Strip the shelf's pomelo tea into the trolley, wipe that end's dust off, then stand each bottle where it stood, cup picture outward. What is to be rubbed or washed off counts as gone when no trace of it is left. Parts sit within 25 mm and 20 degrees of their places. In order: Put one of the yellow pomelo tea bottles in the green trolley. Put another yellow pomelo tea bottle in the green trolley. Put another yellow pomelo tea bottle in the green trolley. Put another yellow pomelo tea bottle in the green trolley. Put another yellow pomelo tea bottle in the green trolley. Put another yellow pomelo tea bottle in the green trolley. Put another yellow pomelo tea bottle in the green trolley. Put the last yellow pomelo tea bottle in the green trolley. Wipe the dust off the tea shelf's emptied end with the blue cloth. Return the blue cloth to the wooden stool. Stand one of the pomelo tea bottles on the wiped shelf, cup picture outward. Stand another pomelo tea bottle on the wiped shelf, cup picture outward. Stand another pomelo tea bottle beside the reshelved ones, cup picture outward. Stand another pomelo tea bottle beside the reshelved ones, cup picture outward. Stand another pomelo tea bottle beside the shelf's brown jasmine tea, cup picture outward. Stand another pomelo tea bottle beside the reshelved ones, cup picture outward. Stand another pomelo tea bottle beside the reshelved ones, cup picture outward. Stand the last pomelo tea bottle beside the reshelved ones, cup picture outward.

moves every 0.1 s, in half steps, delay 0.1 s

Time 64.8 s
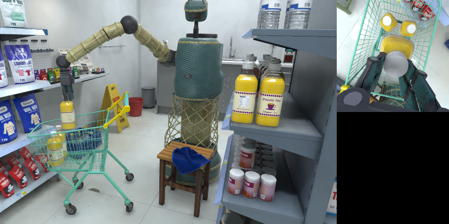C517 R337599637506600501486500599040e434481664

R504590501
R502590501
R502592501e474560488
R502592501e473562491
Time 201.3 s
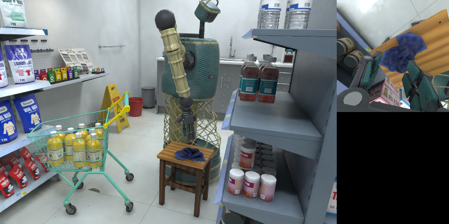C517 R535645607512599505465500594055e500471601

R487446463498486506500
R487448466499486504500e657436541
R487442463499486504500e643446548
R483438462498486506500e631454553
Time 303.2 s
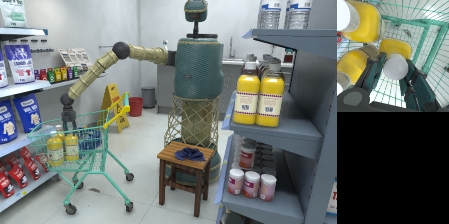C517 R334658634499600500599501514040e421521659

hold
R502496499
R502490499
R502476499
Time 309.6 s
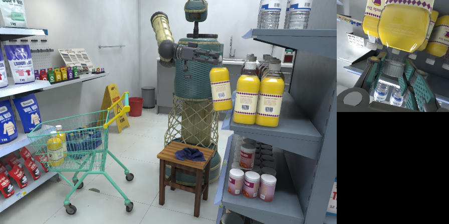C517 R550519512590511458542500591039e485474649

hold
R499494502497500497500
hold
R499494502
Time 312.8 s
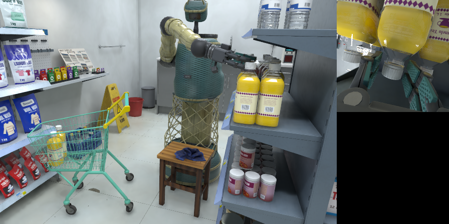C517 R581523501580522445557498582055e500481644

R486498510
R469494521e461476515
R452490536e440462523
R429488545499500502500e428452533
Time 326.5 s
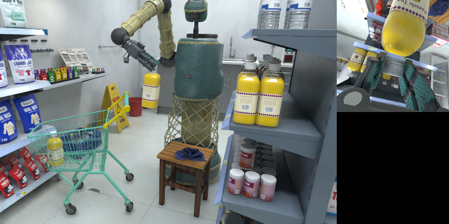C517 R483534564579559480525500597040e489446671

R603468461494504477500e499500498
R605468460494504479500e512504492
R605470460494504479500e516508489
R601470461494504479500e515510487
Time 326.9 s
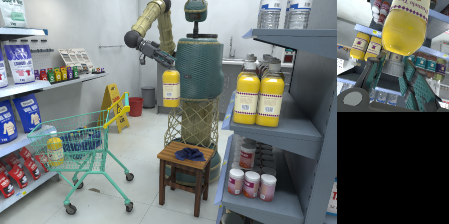C517 R505529555586545475528500596040e489446671

R599470460494504477500e492512488
R601470459494504477500e476516488
R599470462494504477500e487520483
R601468461494504479500e509520479
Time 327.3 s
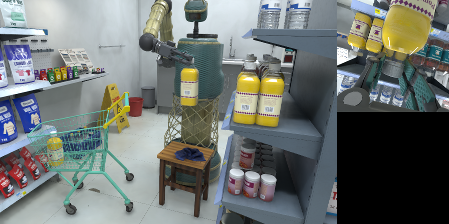C517 R530523545591529471531500595040e489450667

R596472465495502481500
R586478467495502481500e505526474
R569484472495502483500e481528476
R555490480496502487500e476526480
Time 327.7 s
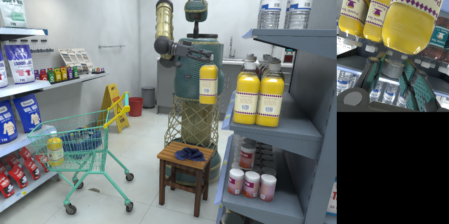C517 R550519537594516468532500595040e490455662

R540490489497500488500
R527490494
R513492496
R504494499499500496500
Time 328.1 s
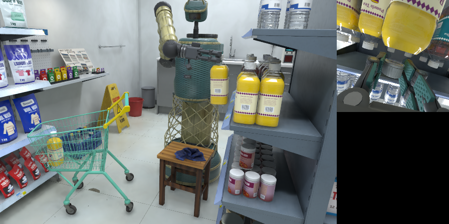C517 R558519534594510468532500595040e490458660

hold
hold
hold
hold
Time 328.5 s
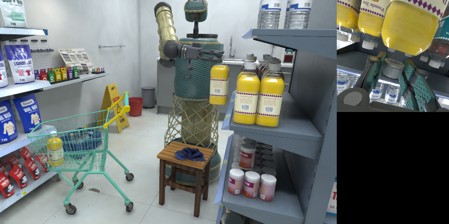C517 R558519534594510468532500595040e490459659

R499492504
R497492505
hold
hold
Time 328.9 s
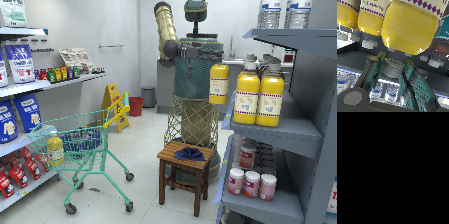C517 R558519534594509468532500595040e489458660

hold
R506496500
R514496498498502501500
R529498492499502502500
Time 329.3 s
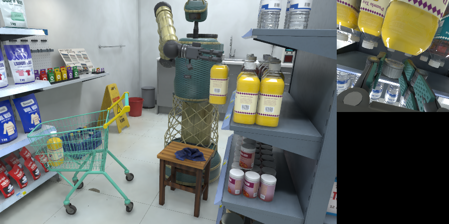C517 R558519534594510468532500595040e490458659

R542500488499500504500e511512489
R557502482e503522482
R568500477498500501500e500530477
R578498476498500501500e505536474
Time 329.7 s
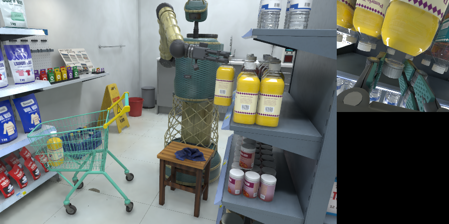C517 R567520531594512468532502595040e493461657

R582496475e505542472
R575496477e513538473
R563498480e514534477
R548500486e505532480
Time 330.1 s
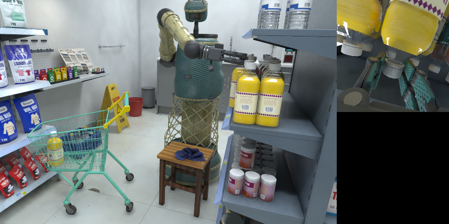C517 R584521525594513468532503595040e495469651

R533504491e502526485
R519506495e506518490
R510506499e503510495
R503504503e499504498
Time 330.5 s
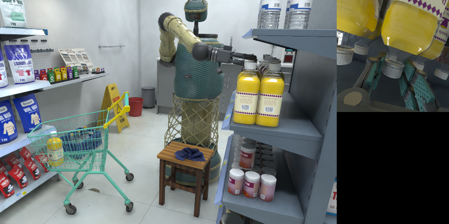C517 R592522522594513468532503595040e497475648

R501504502500500500500e498502499
Re500502500
hold
R501508504501500502515
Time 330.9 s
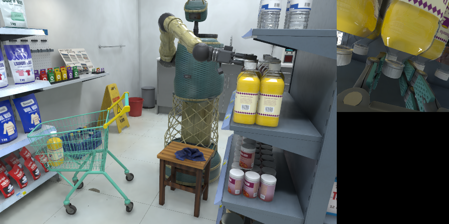C517 R592522522594512467533504595040e497476647

hold
R502506501
R498500501
hold
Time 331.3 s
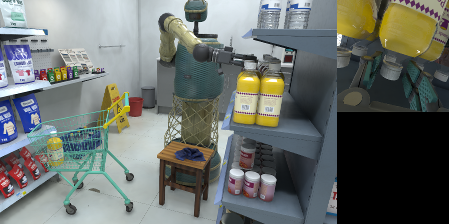C517 R593523522594513467533504594055e497476647

hold
hold
R490498503
R476494509502500499500
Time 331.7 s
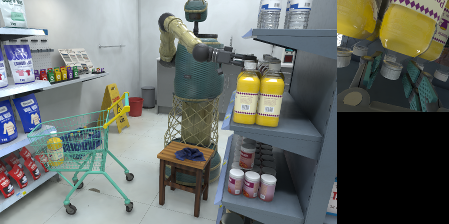C517 R592523523594513467532503595055e497475647

R452490515
R434490523502500499500e448472521
R413492531e435468527
R401498534505498503500e436468530
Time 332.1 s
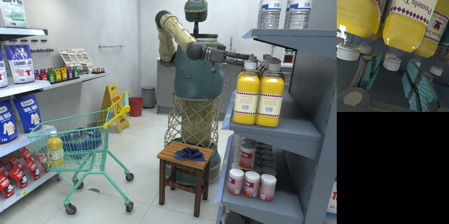C517 R583522526593513467533502594055e490471651

R397508533507496509500e446470530
R397520531508494512500
R396528529507492517500
R396532529505492519500
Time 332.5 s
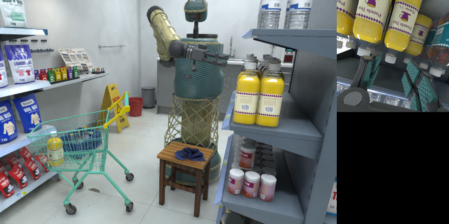C517 R561524533593519469531500595055e478464657

R397532531505492519500e470484519
R398534531505490519500e469488517
R396534529505490519500e477490515
R400534530505490519500e483490513
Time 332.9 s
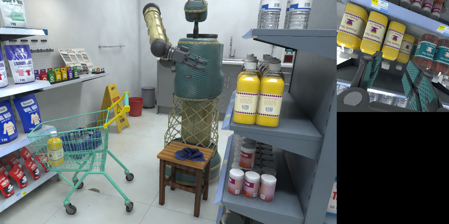C517 R535531540591534476525500597055e470460663

R401534532506490521500e482494511
R398534531506490521500e482496509
R398536531503488520500e483500507
R399536532503488520500e483502505
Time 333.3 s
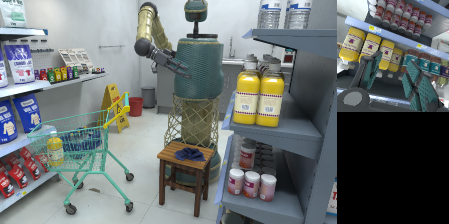C517 R513539547587547484518500598055e465459665

R400536534504488522500e483502505
R401536534502486522500e484504502
R401536534502484522500e485508500
R400538534502484522500e485510498
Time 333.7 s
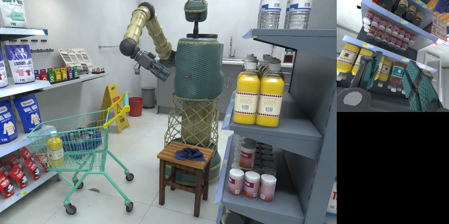C517 R494546554581558491510500599055e461459666

R400540534502484522500e491508496
R402540536502484522500e513508488
R403540538500482523500e518508484
R404540537500480523500e526510480
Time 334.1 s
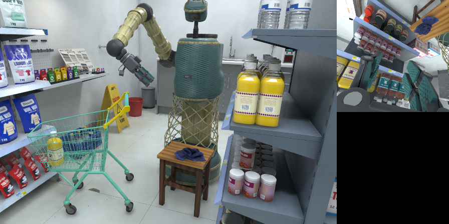C517 R469555563570571502497500600055e461461665

R401540540498478523500e533512476
R403542540498476523500e534518474
R406542541498476521500e536520473
R408542541496474522500e526520476
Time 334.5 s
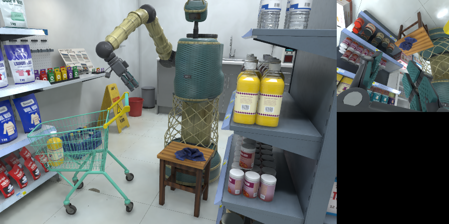C517 R450563570559580510483500599055e465463661

R408544540496474522500e523522477
R405542539496474522500e510520483
R405542539493476521500e506520484
R403542540493476519500e503524482
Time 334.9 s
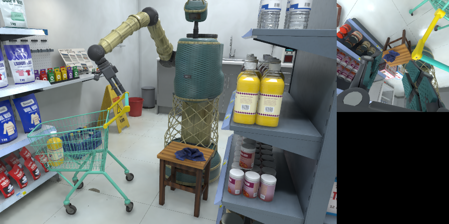C517 R427573580543589516463500593055e468469656

R403542538492476517500e505530480
R403542538494476516500e498532480
R403542538494476516500e486528487
R402540536492478515500e487532485
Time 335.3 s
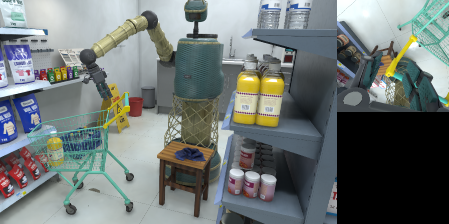C517 R409581588531593518450501587055e467473654

R404540535491478513500e484534486
R402542536491478513500e481538485
R401540534491478513500e473536491
R401540534493478512500e467540493
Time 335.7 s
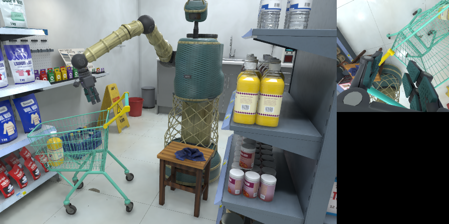C517 R387590596521597516437501577055e462481651

R402540536493480510500e463542494
R401542534493480510500
R401540534493480510500
R401538532490480509500e443536510
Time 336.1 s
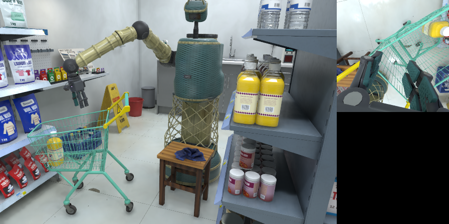C517 R366599604512598513426500567055e453489651

R401540532490480509500e444546507
R401540532492480508500
R401540532491480507500
R401540532491480507500
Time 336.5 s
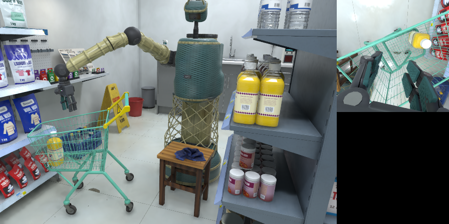C517 R344608611505600508417500555055e439498654

R405546531491482507500
R412554527491482507500
R425570521493484504500
R440586517495488504500
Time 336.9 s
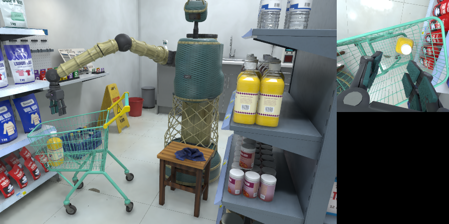C517 R321620619501600502409500542055e419514662

R463588510e458570520
R483578505497496503500
R494554500
R501534498
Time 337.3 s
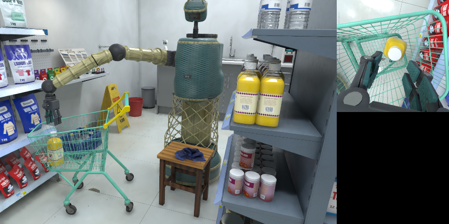C517 R314638621501600501407500538055e412527666

R503514497
R501502498
hold
R501498498
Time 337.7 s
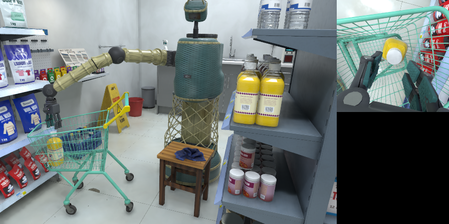C517 R314641621500600500407500537055e412529665

hold
hold
R502498499
hold
R501500498
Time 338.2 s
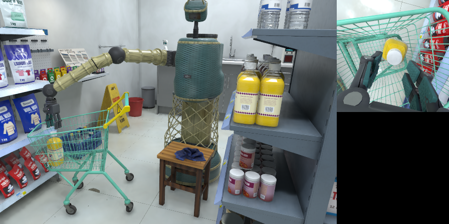C517 R314641621500600500407500537055e412529665

hold
R502498499
hold
R501502502
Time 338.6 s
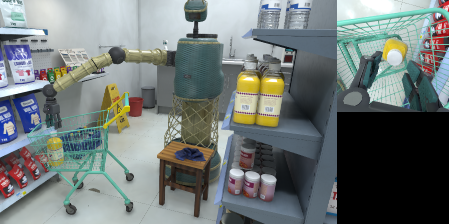C517 R315641620500600500407500537055e412529665

R499512504
R499528504
R499544504
R499552504
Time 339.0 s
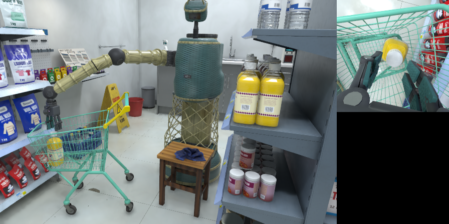C517 R314647621500600500407500537055e411534666

R499552502
R500544500
R502532499
R502518499
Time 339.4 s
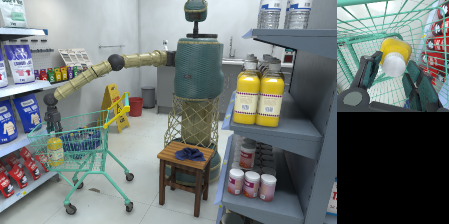C517 R314657621500600500407500537055e410541667

hold
hold
hold
R502498499500500500460
R500498500500500500460
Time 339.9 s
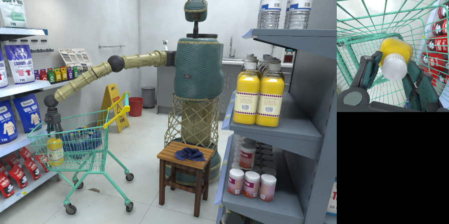C517 R314658621500600500407500537055e410543667

R500498500500500500460
R501498498500500500460
R503500497500500500490
R504500499499500498490
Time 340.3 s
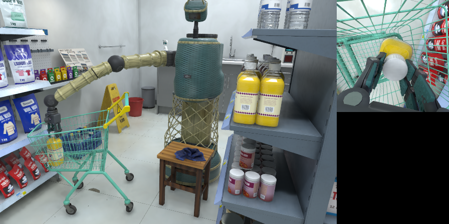C517 R314658621499600500407499537040e410543667

R502500499499500496490
hold
hold
hold
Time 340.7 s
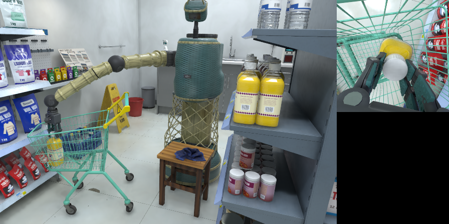C517 R314658621499600501407498538040e411543666

R500496500
R500490500
R502476499
R502456499
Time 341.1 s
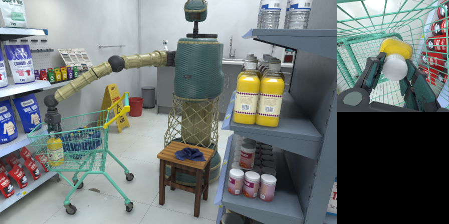C517 R314658621499600501407499538040e411543666

R499432502499500502500e503442495
R501408502e509420493
R502394499
R502386499
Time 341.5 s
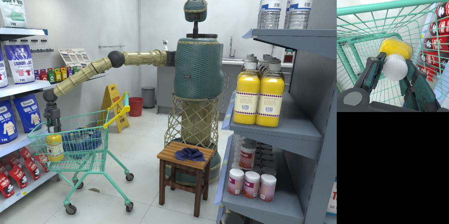C517 R314644621500600500407500537040e412529665

R500380500
R501376498
R502376499e514420504
R502378499e516428504
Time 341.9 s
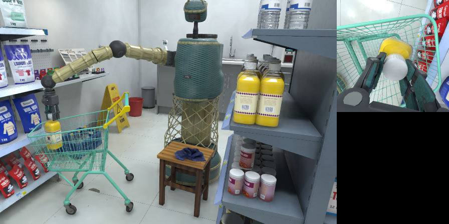C517 R314621621500600500407500537040e416512666

R504378499e527440494
R509378495e531444491
R524382489501506502500e537436492
R546392485501514502500
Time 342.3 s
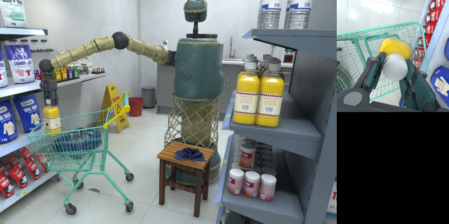C517 R315597621500600500408500538040e422499665

R570412476500520500500
R588432467502524499500
R600448464504526499500
R602454463504528499500
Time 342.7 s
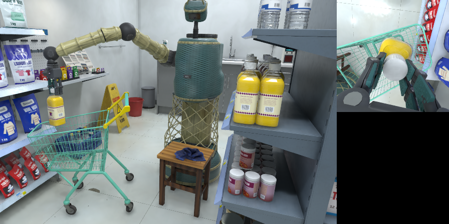C517 R328583616501600501413500550040e434489660

R602454465503528497500e586462474
R604456465503526497500e583464479
R604456464503526497500e586468480
R606456462503526497500e586474480
